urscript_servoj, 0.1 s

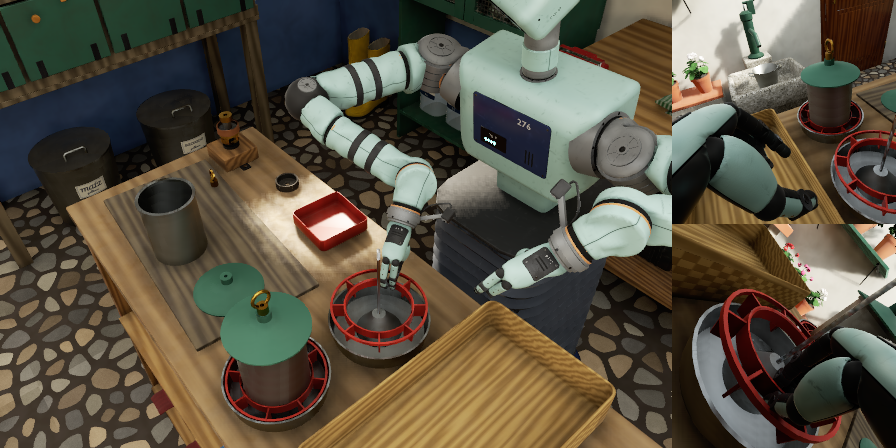R joints 92 40 -90 126 54 -89 122, 439 20 70, 20 8 -98, 88 41 22, 0, tips 12 34 104, 17 45 105, 4 46 105. L joints 56 108 -34 128 118 -45 68, 441 240 257, -1 -58 -82, -100 1 0, 23, tips 12 -14 105, 13 -64 105, 5 -36 62. Torso joints 219. Base. Camera 976 597 936, -43 -60 -67, -78 62 -5
servoj([1.6132, 0.6995, -1.5744, 2.1985, 0.9374, -1.5461, 2.1211]) # right
rq_move(255) # right
set_thumb([0.012, 0.034, 0.104]) # right
set_index([0.017, 0.045, 0.105]) # right
set_middle([0.004, 0.046, 0.105]) # right
servoj([0.9691, 1.8900, -0.6012, 2.2419, 2.0608, -0.7930, 1.1833]) # left
rq_move(181) # left
set_thumb([0.012, -0.014, 0.105]) # left
set_index([0.013, -0.064, 0.105]) # left
set_middle([0.005, -0.036, 0.062]) # left
set_torso([0.219])
set_base([0.000, 0.000, 0.0000])

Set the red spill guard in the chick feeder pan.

servoj([1.5648, 0.6858, -1.5920, 2.1770, 0.8692, -1.5271, 2.1230]) # right
set_thumb([0.013, 0.046, 0.100]) # right
set_index([0.017, 0.037, 0.102]) # right
set_middle([0.004, 0.040, 0.102]) # right
rq_move(182) # left
set_middle([0.005, -0.036, 0.063]) # left
set_base([0.000, 0.000, 0.0001])
